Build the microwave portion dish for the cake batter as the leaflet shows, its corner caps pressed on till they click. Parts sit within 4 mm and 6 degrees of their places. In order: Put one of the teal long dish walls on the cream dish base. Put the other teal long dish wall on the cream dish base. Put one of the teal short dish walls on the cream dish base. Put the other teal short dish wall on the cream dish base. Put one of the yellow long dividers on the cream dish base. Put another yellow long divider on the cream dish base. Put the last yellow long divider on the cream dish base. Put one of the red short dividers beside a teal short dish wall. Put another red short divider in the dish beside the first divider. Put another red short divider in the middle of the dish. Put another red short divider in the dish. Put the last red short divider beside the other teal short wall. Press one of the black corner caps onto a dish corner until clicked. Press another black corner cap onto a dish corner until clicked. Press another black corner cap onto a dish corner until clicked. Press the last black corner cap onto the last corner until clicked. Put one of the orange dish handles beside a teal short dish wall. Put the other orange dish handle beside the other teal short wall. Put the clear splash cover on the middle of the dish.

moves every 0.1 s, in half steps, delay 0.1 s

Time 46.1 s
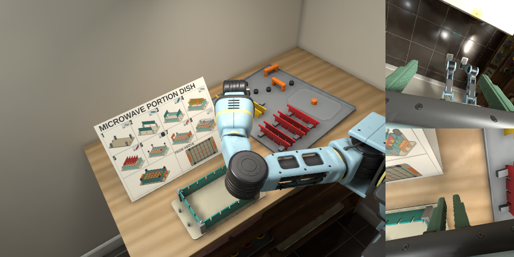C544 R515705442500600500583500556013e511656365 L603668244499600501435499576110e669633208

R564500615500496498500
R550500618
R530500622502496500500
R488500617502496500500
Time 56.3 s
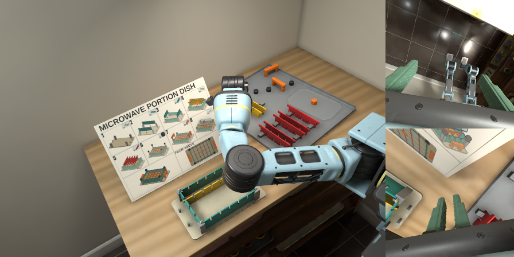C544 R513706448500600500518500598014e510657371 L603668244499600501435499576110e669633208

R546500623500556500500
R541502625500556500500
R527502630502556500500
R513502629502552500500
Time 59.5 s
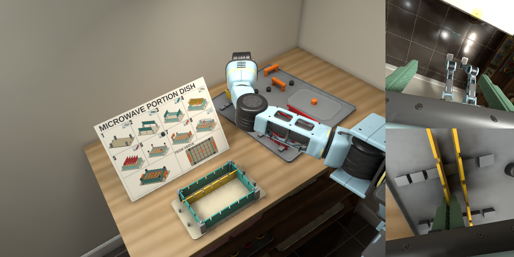C544 R525721504500600500579501561003e524664428 L603668244500600501435499576110e669633208

R500440496
R505418488
R516422450500494500500
R529442411500486500500
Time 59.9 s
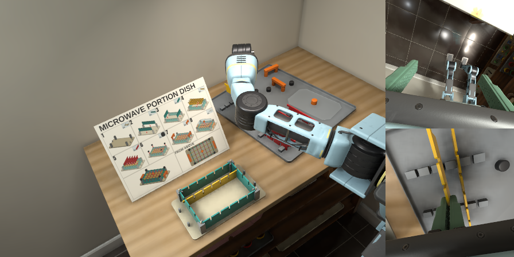C544 R525709503500600500579500561003e523661427 L603668244500600501435499576110e669633208

R537468387500474500500
R542486378498464498500e459486399
R544498376498456498500
R542500374498454498500
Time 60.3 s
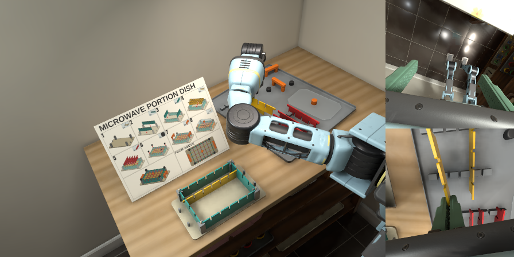C544 R533701481499600501567500574003e514658407 L603668244500600501435499576110e669633208

R533502373498454498500
R521502370498452498500
R505502369500452498500
R487500373500454498500
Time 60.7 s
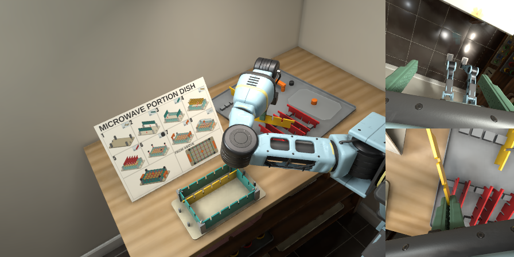C544 R540701454499600500538500593003e510657384 L603668244500600501435499576110e669633208

R468500376498454498500e520496358
R450502382498454498500e540478354
R433502391500454498500e551486365
R419500400500452498500e552502383
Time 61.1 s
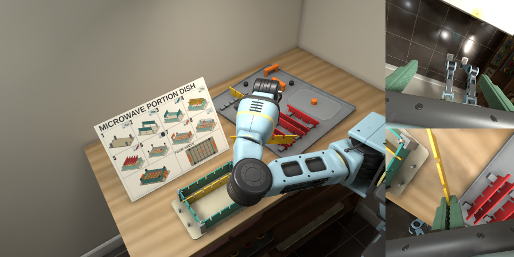C544 R533701427500600500504500600003e514656353 L603668244500600501435499576110e669633208

R406500410500452498500
R401498416498454500500
R399500418498458502500
R401500422500464502500
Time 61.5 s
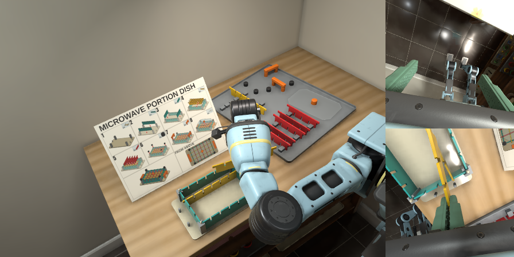C544 R514701407501600500469500595003e525658332 L603668244500600501435499576110e669633208

R410504429500474500500
R423508438498484500500
R451518462
R477524484
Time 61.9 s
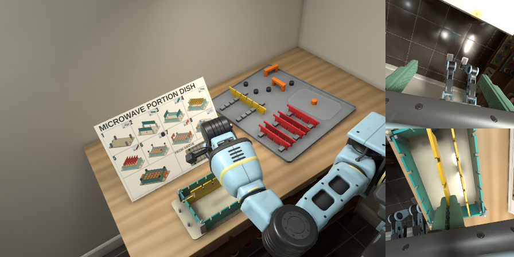C544 R495702391501600500450501587003e530660325 L603668244500600501435499576110e669633208

R492516497
hold
hold
hold
hold
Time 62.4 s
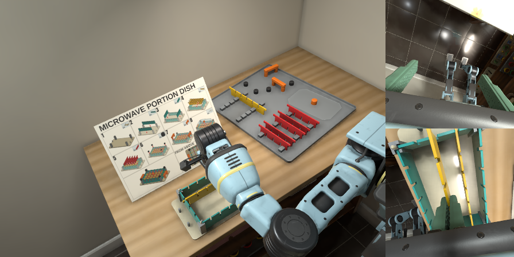C544 R492705389501600500450501587003e530662324 L603668244500600501435499576110e669633208

hold
R498504500
R498510500
R500514500502498500500
R500518502
R500522500500500500500
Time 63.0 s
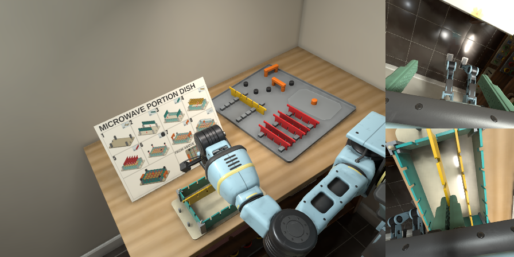C544 R491707389501600500450500586003e530663324 L603668244500600501435499576110e669633208

R500526500
R500530500
R500532500
R500532500
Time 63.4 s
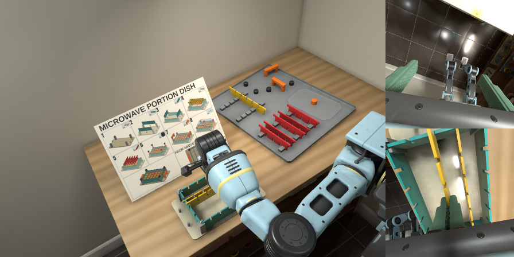C544 R491713389501600500450500586003e530667324 L603668244500600501435499576110e669633208

R500530500
R500528500e502508498
R500520500
R500512500
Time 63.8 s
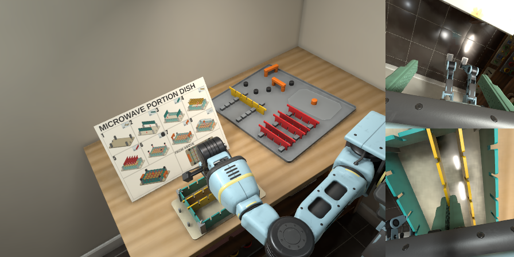C544 R491719389501600500450500586003e530670324 L603668244500600501435499576110e669633208

hold
hold
R500500500
hold
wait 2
